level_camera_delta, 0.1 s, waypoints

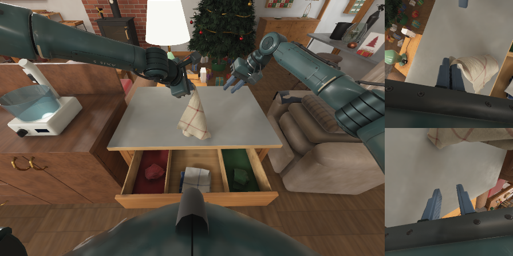R 159 308 546, -44 86 26, -90 -44 -9, 30. L -5 271 495, 42 64 64, 19 63 -75, 2. Base. Head 0 45. Camera 1319, 0 71 71, 100 0 0

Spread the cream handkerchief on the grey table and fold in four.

R511500495497503511500 L500474497495501499498 E500501
